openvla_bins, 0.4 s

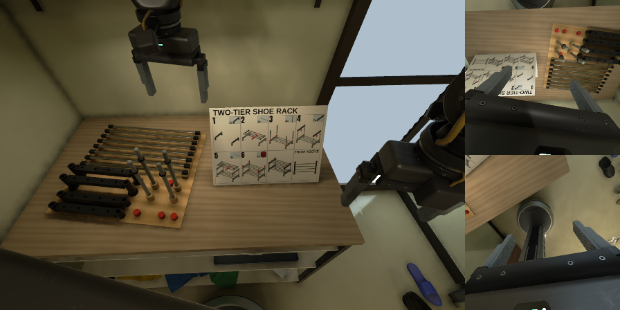R 251 83 339, 0 65 76, 98 17 -14, 110. L -119 -134 443, 0 65 76, -98 -17 14, 110. Head 13 49. Camera 705, 0 -65 -76

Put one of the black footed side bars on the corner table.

102 107 146 128 112 110 255 76 133 123 128 112 110 255 128 128
